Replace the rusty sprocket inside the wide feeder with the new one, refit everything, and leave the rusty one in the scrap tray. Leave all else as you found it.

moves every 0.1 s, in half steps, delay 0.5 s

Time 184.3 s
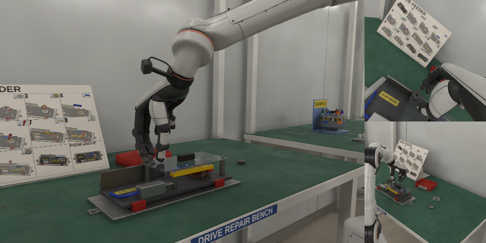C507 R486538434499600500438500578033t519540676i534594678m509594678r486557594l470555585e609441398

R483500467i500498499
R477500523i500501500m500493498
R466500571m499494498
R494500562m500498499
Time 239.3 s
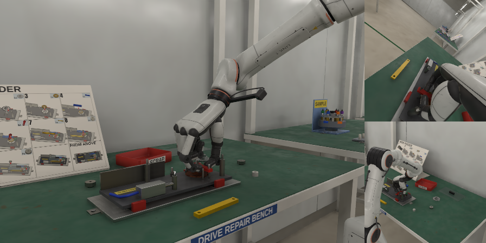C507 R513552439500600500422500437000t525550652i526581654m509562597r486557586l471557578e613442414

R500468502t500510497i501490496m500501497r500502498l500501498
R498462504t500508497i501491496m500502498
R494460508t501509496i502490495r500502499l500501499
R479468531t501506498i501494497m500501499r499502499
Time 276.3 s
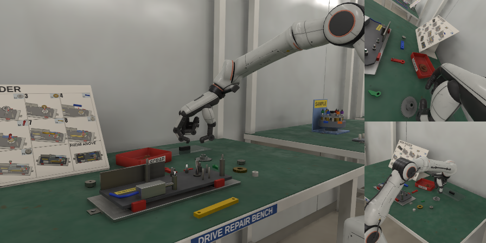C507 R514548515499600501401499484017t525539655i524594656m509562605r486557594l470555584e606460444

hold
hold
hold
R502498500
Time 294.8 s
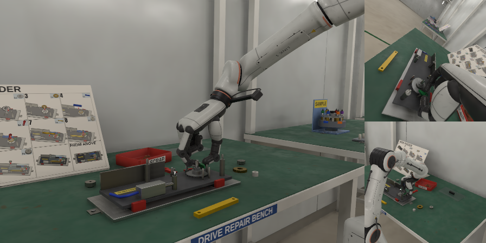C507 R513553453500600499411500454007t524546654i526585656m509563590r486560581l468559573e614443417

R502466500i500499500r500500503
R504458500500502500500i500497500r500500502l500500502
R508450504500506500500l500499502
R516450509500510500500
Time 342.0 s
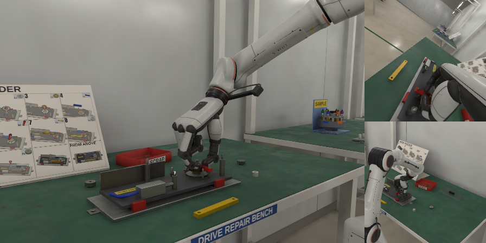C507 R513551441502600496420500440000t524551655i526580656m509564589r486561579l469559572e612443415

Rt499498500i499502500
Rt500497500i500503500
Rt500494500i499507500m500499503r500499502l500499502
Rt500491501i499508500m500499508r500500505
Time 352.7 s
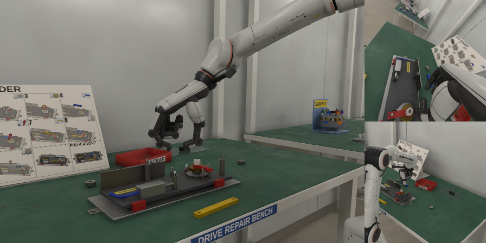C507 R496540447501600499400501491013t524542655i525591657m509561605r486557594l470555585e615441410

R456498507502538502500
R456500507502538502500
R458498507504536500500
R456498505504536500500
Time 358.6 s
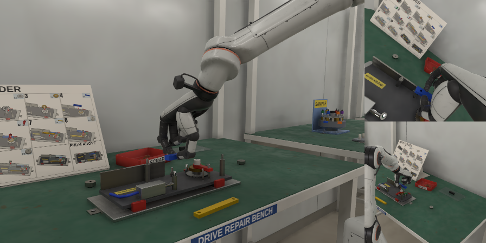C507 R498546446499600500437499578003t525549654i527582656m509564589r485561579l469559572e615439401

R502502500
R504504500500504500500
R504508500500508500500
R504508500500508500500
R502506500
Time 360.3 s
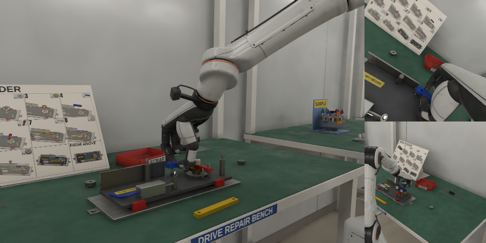C507 R498551446500600500442500581003t525549654i526583656m509564589r485561579l469559572e612441401

hold
hold
hold
R502498500500498500500
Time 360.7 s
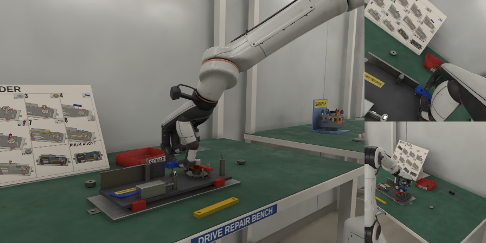C507 R498551446500600500442500581003t525549654i526582656m509564589r485561579l469559572e612440401

R502498498500496500500
R504500498500492500500
R502500498500488502500
R502500498500490502500
R502500500500492500500
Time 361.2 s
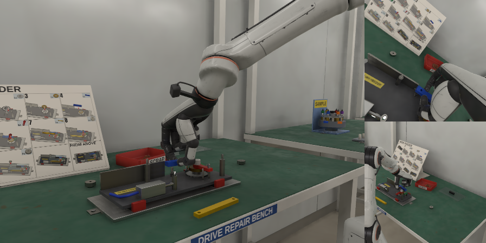C507 R498550446500600500442500581003t525549654i526582656m509564589r485561579l469559572e613440401

R502502502
R502502502
R502502502
R502502504
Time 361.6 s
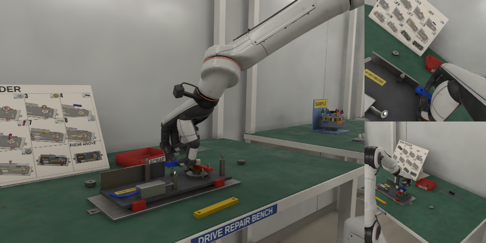C507 R498550446500600500437500578003t525549654i526582656m509564589r485561579l469559572e614440401

R500500502
R500498498
R502498496
R504500496
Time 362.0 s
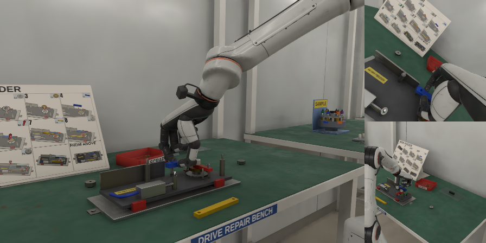C507 R498551446500600500434500575003t525549654i526582656m509564589r485561579l469559572e614440402

R506500498
hold
R504500502
R504500504
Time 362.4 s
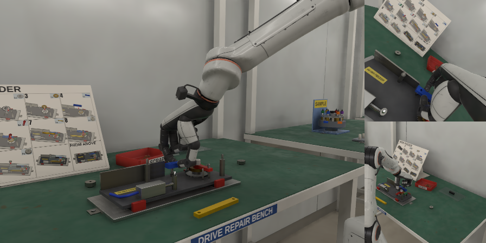C507 R498551446500600500434500575003t526549654i526582656m509564589r485561579l469559572e613440402

R502500504
R500500502
R498500500
R500498496
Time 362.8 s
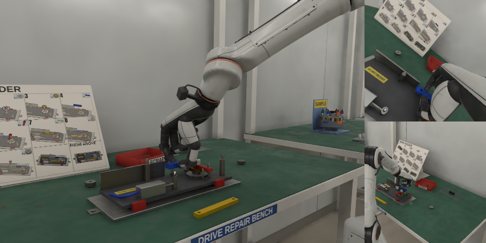C507 R498551446500600500434500575003t526549654i526582656m509564589r485561579l469559572e614440402

hold
R504498496
R504500498
R502500502
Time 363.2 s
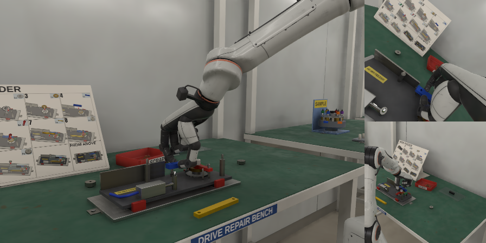C507 R498552446500600500434500575003t526549654i526582656m509564589r485561579l469559572e613440402

hold
hold
R502498500
hold
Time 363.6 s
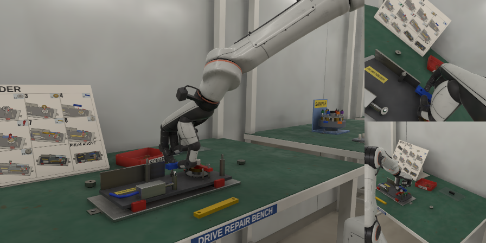C507 R498552446500600500434500575003t526549654i526583656m509564589r485561579l469559572e613440402

R502500500
R502506500
R502512500
R502512500
R502506500t501514493
hold
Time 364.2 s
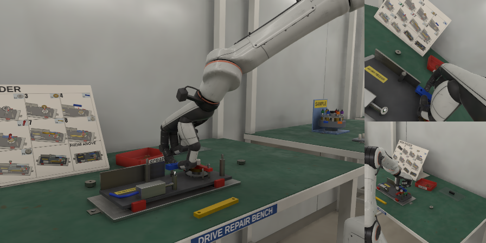C507 R498552446500600500434500575003t526549654i526582656m509564589r485561579l469559572e613440402

hold
Rt501511495i502489494
Rt500504498i501496498
Rt500499500i500501500
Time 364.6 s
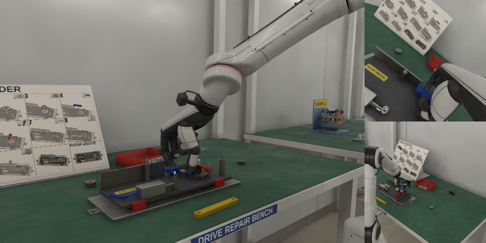C507 R498555446500600500434500575003t526549654i526582656m509564589r485561579l469559572e612441402

Rt500499500
Rt500498500i499502500
Rt500498500i499502500
Rt500494500i499506500m500499503r500499502l500499502
Ri499506500m500499508r500500505l500500504
Rt499497500m500497511r500498505l501497507
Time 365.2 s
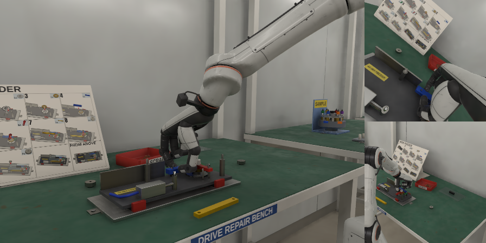C507 R498555446500600500434500575005t525547654i526584656m509564589r485561579l469559572e612441402

Rt499500500m500498510r500497509l501499504
Rm500500508l501497507
R502486500m500501505r500501505
R502474500r500500503l501498504
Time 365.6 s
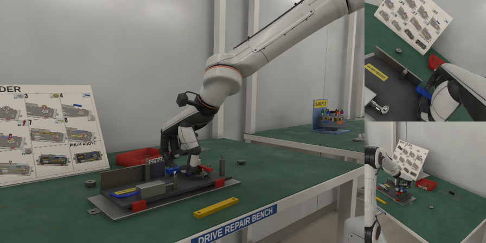C507 R498555446500600500434500575011t525543654i525588656m509563590r486560581l469559573e612441402

R502462500m500500502r500500503l501500502
R502458498r500499502
R504452496
R510450486
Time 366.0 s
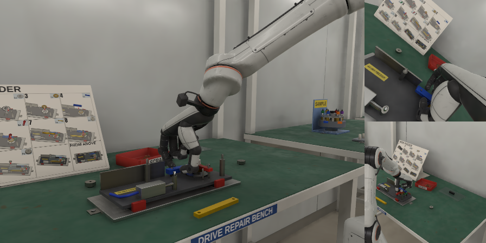C507 R498554446500600500434500575013t525542654i524591656m509561603r486557590l469556581e613440402

R527460459
R544476433
R555490416
R557498412
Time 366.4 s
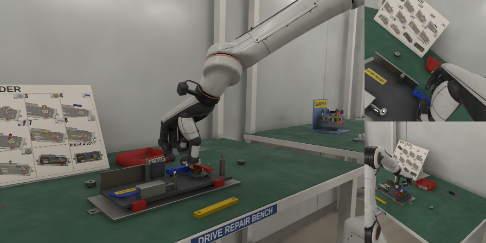C507 R498546446500600500434500575013t525542654i524591656m509561605r486558593l470555584e616439401

R557500412
R557504412
R553520418
R548538428
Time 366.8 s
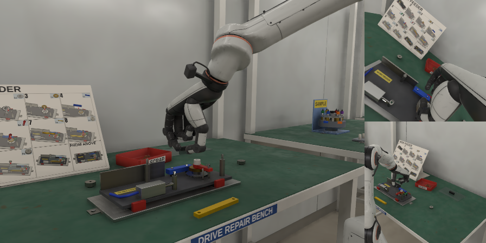C507 R503539438499600501434499576013t525542654i524591656m509561605r486558593l470556584e624437398

R532558451
R517570473
R508562490
R504538498
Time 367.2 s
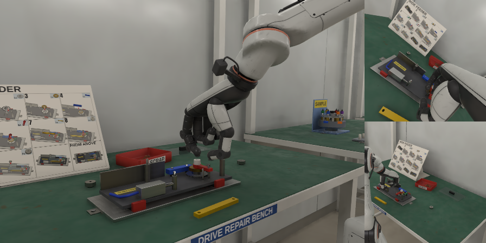C507 R517540416499600502435498576013t525542654i524591656m509561605r486558593l470556584e639435394

R502514502
hold
hold
hold
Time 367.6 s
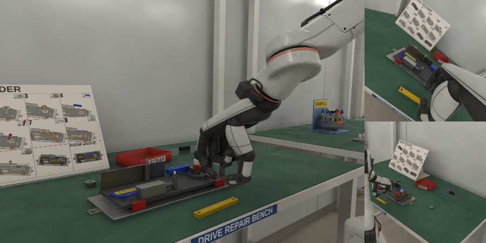C507 R523553406500600501434499575013t525542654i524591656m509561605r486558593l470556584e636435393

R496508496
R490518492500498500500
R488528494
R490532496500498500500
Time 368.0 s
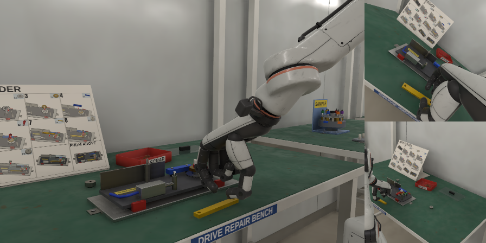C507 R523556406500600500434500575013t525542654i524591656m509561605r486558593l470556584e635435393

R494526498
R498516498
hold
R504506500i500501502
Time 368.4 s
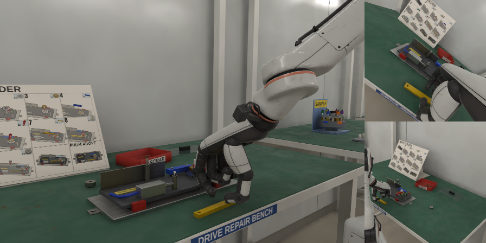C507 R521560405500600500434500575013t525542654i524591656m509561605r486558593l470556584e631436393

hold
Rt500502500i500499501m500500499r500500499l500500499
Rt500505498i500496499m500500496r500500496l500500497
Rt501510497i501492498m500499495l501500496
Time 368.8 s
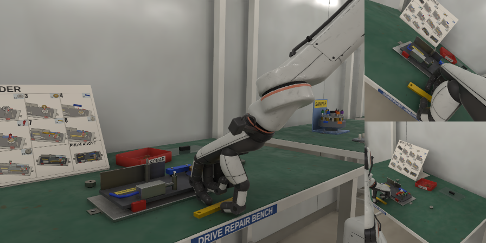C507 R520563405500600500433500575012t524542654i525590655m509561605r486558593l470556584e627436393

Rt502514495i502488495m500500495r500500496l501501496
R504498500i502490497m500500495r500500496l501501496
R502490500t501509497i501491497m500500495r500501496
R502476502t501510497m500500496r500501496l501501497
R502462502t501511496i502489496m500500496r500501496l500501497
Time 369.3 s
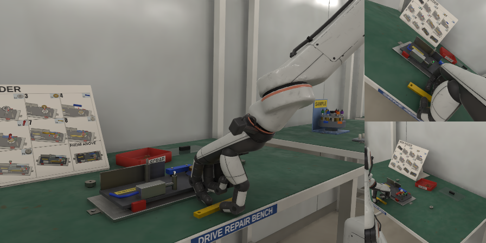C507 R520563405500600500433500575006t524547652i525586654m509561602r486557590l470556582e627436392

R502448500t501512495i502488496m500500496r500501496l500501497
R500438502i502488495m500501496r500501496l500501497
R494426512t501514494i502487494l500501497
R485422527m500502498r499502498l500501498
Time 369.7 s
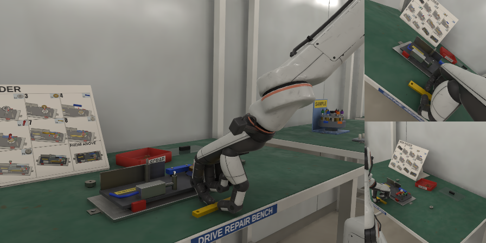C507 R520561405500600501433500575000t525551653i526583654m509561596r486558585l470557577e629436393

R470440553498504500500
R458466575498506500500
R455490582500506500500
R456502575502506500500
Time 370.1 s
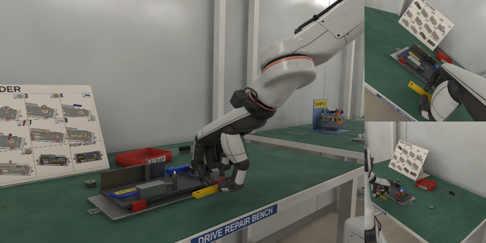C507 R519548406500600501433499575000t525551654i526583655m509562591r486559581l469558573e636435394

R474516547
R491522520
R500514506
hold
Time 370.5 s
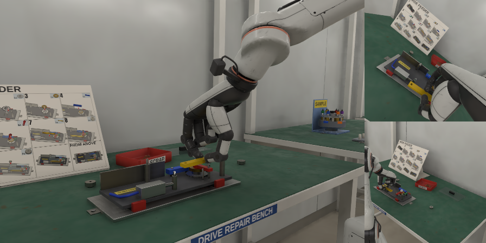C507 R511539420500600499436501577001t525551654i526583656m509563590r486560580l469559572e632435395

hold
hold
R502504498500500502500
R504508496
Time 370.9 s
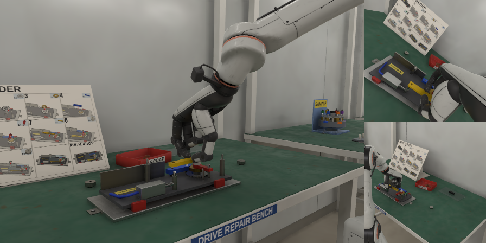C507 R507543427501600500437501578001t525551654i526583656m509563590r486560580l469559572e626436396

R504510496500498502500
R504510498
R504506500
R502504502
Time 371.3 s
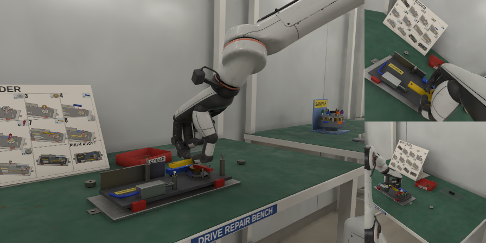C507 R507544427500600500437500578001t525551654i526583656m509563590r486560580l469559572e626436396

R502502502498500500500
R502504502
hold
R502502500
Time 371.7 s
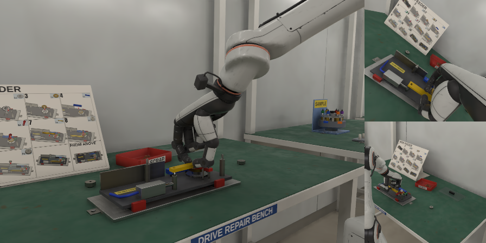C507 R508546426499600500436499577001t525551654i526583656m509563590r486560580l469559572e626436396

hold
R502500500
hold
hold
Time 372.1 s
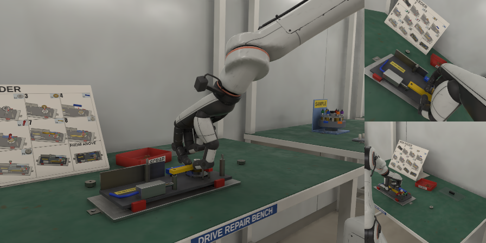C507 R508547426499600499436500577001t525551654i526583656m509563590r486560580l469559572e626436396

R502504500
R502508500
R502506500
R502502500
R502502500
